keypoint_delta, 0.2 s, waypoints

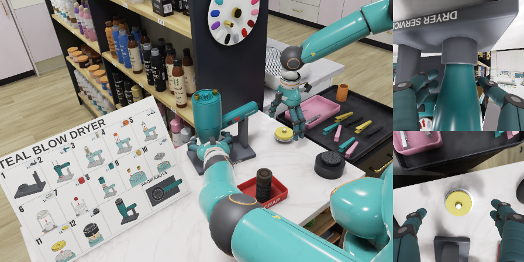R 240 672 898, -2 100 1, 45 2 -89, 121, tips 0 -70 146, 12 69 147, -12 69 147. L -10 650 814, -9 34 94, -100 -1 -9, 74, tips 0 46 145, 12 -45 147, -12 -45 147. Base. Camera 735, -5 60 80, 100 8 0

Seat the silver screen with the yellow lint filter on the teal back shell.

R501520500508501485492500516t500509499i500490499m500490499 L500500500495500500504500501t500500500i500500500m500500500 B500500500
